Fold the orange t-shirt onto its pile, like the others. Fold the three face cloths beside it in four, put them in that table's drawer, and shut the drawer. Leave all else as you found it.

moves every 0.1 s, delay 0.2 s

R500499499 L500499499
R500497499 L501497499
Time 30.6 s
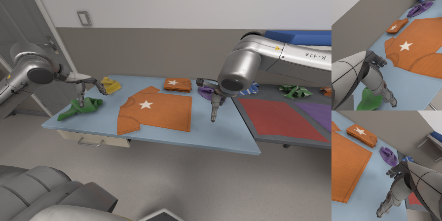C539 R554580340500600500543500590104t509490633i525612635m507613635r489613631e622530277 L415578360500600500457500410104t509510633i525388635m506387635r489387631e358573277 E525539

R500493499e500494501 L501492499e500493501
R501486499e500488501 L500485498e500486500
R501480498e500481501 L500480498e500480500
R500475498e499477500 L501475498e500476501
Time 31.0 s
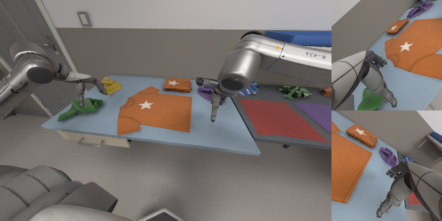C539 R554580340500600500543500590104t509490633i525612635m507613635r489613631e622530277 L415578360500600500457500410104t509510633i525388635m506387635r489387631e358573277 E525539

R500472499e499476500 L501472499e500474503
R500475499e499479500 L500474499e500477502
R501479499e500481501 L500479499e500480501
R501479499e500480501 L500478499e500479501
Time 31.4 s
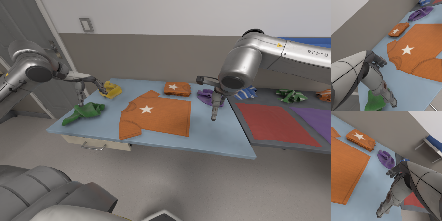C539 R554578340500600500543500590104t509490633i525612635m507613635r489613631e621530277 L415576360500600500457500410104t509510633i525388635m506387635r489387631e358573278 E525539

R501477498e500479501 L501477499e500478501
R500477498e499479501 L501477498e500477500
R500478498e499479501 L500478498e500478500
R500478499e499479501 L500477498e500478501
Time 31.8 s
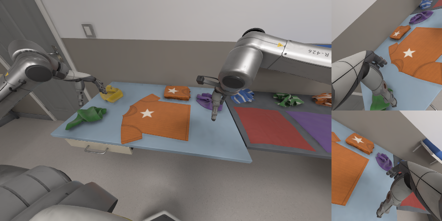C539 R554578340500600500543500590104t509490633i525612635m507613635r489613631e622530277 L415576360500600500457500410104t509510633i525388635m506387635r489387631e358573278 E525539

R501478499e499480501 L500478499e500479501
R501479499e500481501 L501478499e500479501
R501479499e500480501 L501478499e500478501
R500478498e499479501 L501478498e500478500
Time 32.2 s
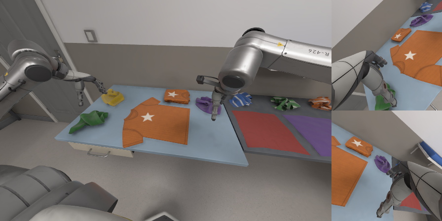C539 R555578340500600500543500590104t509490633i525612635m507613635r489613631e622529277 L415576360500600500457500410104t509510633i525388635m506387635r489387631e358572278 E525539

R500480498e499480501 L500480498e500479499
R500485498e500483502 L500484498e500482498
R500492499 L500491499
L501497499
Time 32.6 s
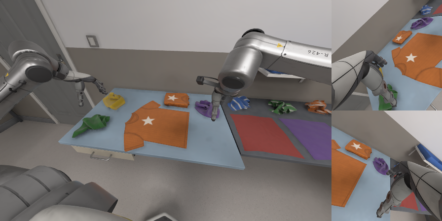C539 R554579340500600500543500590104t509490633i525612635m507613635r489613631e622530277 L415577360500600500457500410104t509510633i525388635m506387635r489387631e358574278 E525539

R501499499
hold
hold
hold
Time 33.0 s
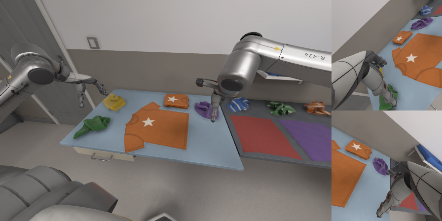C539 R554580340500600500543500590104t509490633i525612635m507613635r489613631e622530277 L415578360500600500457500410104t509510633i525388635m506387635r489387631e358573277 E525539

B500504505
B499515519
B498529537
B497542552
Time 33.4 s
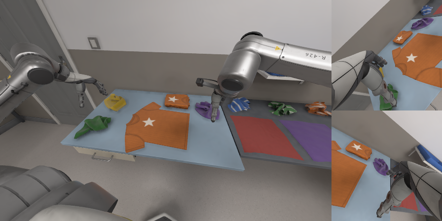C539 R554580340500600500543500590104t509490633i525612635m507613635r489613631e621530277 L414578360500600500457500410104t509510633i525388635m506387635r489387631e358573278 E525539

B497549561
R496499500 B497551563
B497547559
B497539550
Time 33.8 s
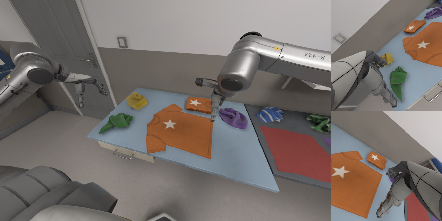C540 R554580340500600500543500591104t509490633i525612635m507613635r489613631e626530273 L414578359500600500457500410104t509510633i525388635m506387635r489387631e362573278 E525539

B498527535
B499513517
hold
hold
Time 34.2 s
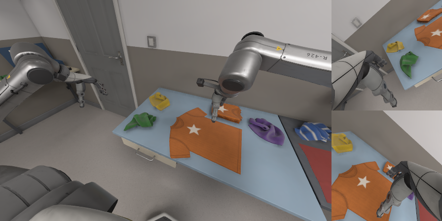C539 R556580340501600500543500590104t509490633i525612635m507613635r489613631e624530276 L416578359501600500457500410104t509510633i525388635m506387635r489387631e360573277 E525539

hold
hold
hold
hold
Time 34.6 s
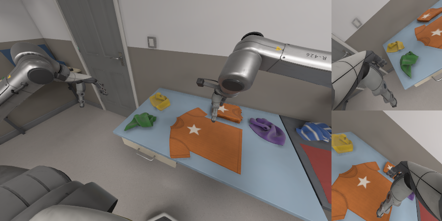C539 R554580340500600500543500590104t509490633i525612635m507613635r489613631e621530277 L415578360500600500457500410104t509510633i525388635m506387635r489387631e357573277 E525539

hold
hold
hold
hold
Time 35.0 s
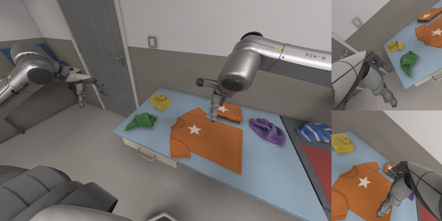C539 R555580340500600500543500590104t509490633i525612635m507613635r489613631e622530277 L415578360500600500457500410104t509510633i525388635m506387635r489387631e358573277 E525539

E493502
E471510
E440520
E416529
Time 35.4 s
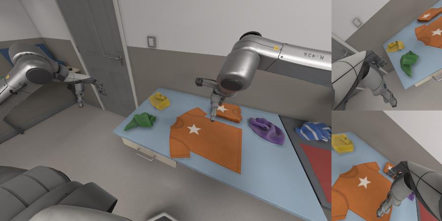C540 R553580341500600500541500591104t509490633i525612635m507613635r489613631e621530279 L413578358500600500459500409104t509510633i525388635m506387635r489387631e357573275 E524540

E411530
E429524
hold
hold
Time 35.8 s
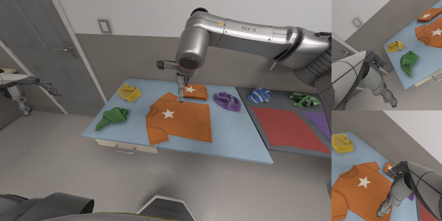C547 R509577352500600500507500600104t509490633i525612635m507613635r489613631e594527318 L371575320500600500493500400104t509510633i525388635m506387635r489387631e349570222 E504547

hold
hold
hold
hold
hold
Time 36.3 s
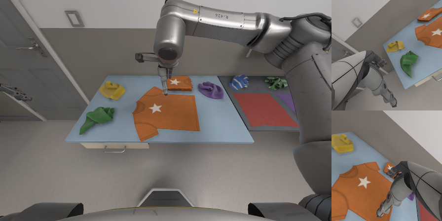C548 R500576353500600500500500600104t509490633i525612635m507613635r489613631e588526325 L365574311500600500500500400104t509510633i525388635m506387635r489387631e349570212 E500548

R507499499t500503501i500497501m500497500r500497500 L513499505t500497501i500503501m500503500r500504500
R514500499t501507501i500493501m500493500r500493500 L526500511t501493501i500507501m500507500r500507500
R521502500500501500500t502510500i500490500m500490500r500490500 L539501517500501500500t502490500i500510500m500510500r500510500
R525503500t502511500i500490500m500489500r500489500 L546502521t502489500i500510500m500511500r500510500
R526505500500501500500t502509499i500491499m500489500r500489500 L549504523501501500500t502491499i500509499m500511500r500511500
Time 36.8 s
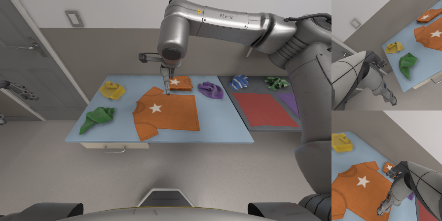C548 R505577353500600500501500600092t510497634i525605636m506606635r489606631e593527323 L375575316500600499500499400092t510503634i525395636m506394635r489394631e348565217 E500548

R525506499t501504500i500496500m500495500r500495500 L548506522501501500500t500499500i500500499m500501500r500505500
R524508499500501500500t501505500i500496500m500495500r500495500 L546509521t500489500i500506500m500503500r500505500
R523509499m500499500 L544510521501501499500t500498500i500502500r500501500e505444528
R523511500500501500500t501516500i500492500m500496500 L543511521t501496500i500505500m500505500r500503500
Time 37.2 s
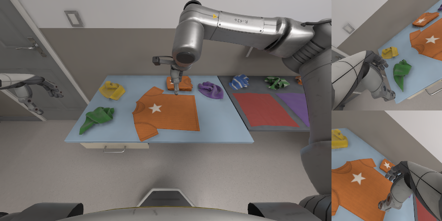C548 R515580353500600500502500600075t511505634i525597636m506597635r489597631e602529319 L394578325499600499498499400078t511495634i525401635m506401635r489403631e346549228 E500548

R523513499500501500500t500501500i500499500m500498500 L541513520501501499500t500493500i500506500
R521514499t500507500i500496500m500496500 L538514518t501479499i499513500m500506500e536407533
R520516499500501500500t499493500i500502500m500499500 L537515517t500501500i500500501m500501500e544420540
R519517500m500501500 L536518517501501499500i500496500
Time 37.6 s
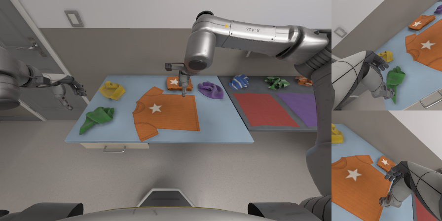C548 R524586353500600500503500600064t512513634i525593636m506593635r489595631e610532315 L411584334499600499497499400060t513484634i525411635m506406635r489406631e356514240 E500548

R518518499500501500500t499495500m500501500 L534520517501502499500t498513500
R517518499m500501500 L533521517
R517520499500501500500 L531521516501501499500
R516521499 L530522515501501499500
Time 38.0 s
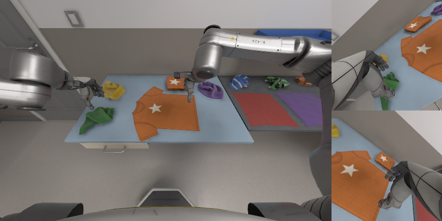C548 R531593353500600500504500600069t512509634i525593636m506593635r489595631e616536312 L425592342499600499496499400068t512491634i525407635m506406635r489406631e371497259 E500548

R516521499500501500500 L529522515
R515522499 L527523514501501499500
R514522499500501500500 L525524514
R513523499500501500500 L522524513501501499500e509525533
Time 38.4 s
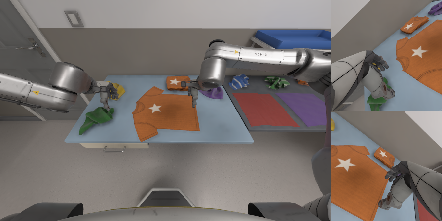C548 R538603353500600500505500600069t512508634i525593636m506594635r489595631e621541308 L437602348500600499495499400069t512492634i525407635m506406635r489406631e381499276 E500548

R512524499 L519523512e498537527
R511524499501501500500 L511515507e494530516
R510522499 Le496514506
R507513498500501500500 L501499499501501500500
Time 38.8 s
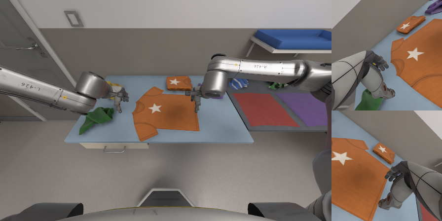C548 R543613353500600500507500600069t512508634i525593636m506594635r489595631e625546306 L445611353500600499494499400069t512492634i525407635m506406635r489406631e382509286 E500548

R503505498
L500500499500500500500
hold
hold
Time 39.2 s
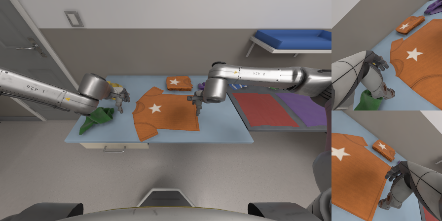C548 R545617353500600500507500600069t512508634i525593636m506594635r489595631e626548305 L445611353500600500493500400069t512492634i525407635m506406635r489406631e382510287 E500548

hold
R500498498 L500498498
hold
R500498499
hold
